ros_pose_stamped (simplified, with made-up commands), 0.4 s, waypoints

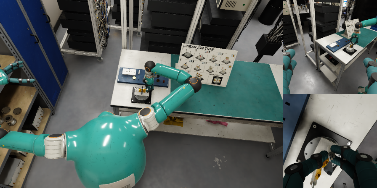R 361 -372 101, -5 -1 -100, -99 -12 5, 3, tips 0 -11 145, 12 10 146, -12 9 146. L 419 318 450, 35 -87 -34, -92 -38 2, 126, tips 0 75 145, 12 -74 147, -12 -74 147. Base. Camera -393 -2 1272, 51 -22 -83, -32 -95 5
right_pose: {position: {x: 0.3614, y: -0.3717, z: 0.1012}, orientation: {x: 0.750, y: -0.662, z: -0.016, w: 0.017}}
right_gripper: {position: 0.0027}
right_thumb: {thumb_x: 0.0000, thumb_y: -0.0108, thumb_z: 0.1446}
right_index: {index_x: 0.0115, index_y: 0.0095, index_z: 0.1462}
right_middle: {middle_x: -0.0115, middle_y: 0.0086, middle_z: 0.1461}
left_pose: {position: {x: 0.4189, y: 0.3180, z: 0.4498}, orientation: {x: 0.684, y: -0.450, z: 0.473, w: 0.326}}
left_gripper: {position: 0.1261}
left_thumb: {thumb_x: 0.0000, thumb_y: 0.0751, thumb_z: 0.1454}
left_index: {index_x: 0.0115, index_y: -0.0741, index_z: 0.1465}
left_middle: {middle_x: -0.0115, middle_y: -0.0741, middle_z: 0.1465}
base: {forward: 0.0000, left: 0.0000, turn_left: 0.000}

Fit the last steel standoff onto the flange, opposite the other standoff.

right_pose: {position: {x: 0.3616, y: -0.3716, z: 0.0939}, orientation: {x: 0.749, y: -0.662, z: -0.015, w: 0.017}}
right_gripper: {position: 0.0000}
right_thumb: {thumb_x: 0.0000, thumb_y: -0.0025, thumb_z: 0.1413}
right_index: {index_x: 0.0115, index_y: 0.0024, index_z: 0.1433}
right_middle: {middle_x: -0.0115, middle_y: 0.0011, middle_z: 0.1432}
left_pose: {position: {x: 0.4189, y: 0.3179, z: 0.4498}, orientation: {x: 0.684, y: -0.450, z: 0.473, w: 0.326}}
base: {forward: -0.0001, left: -0.0001, turn_left: 0.000}
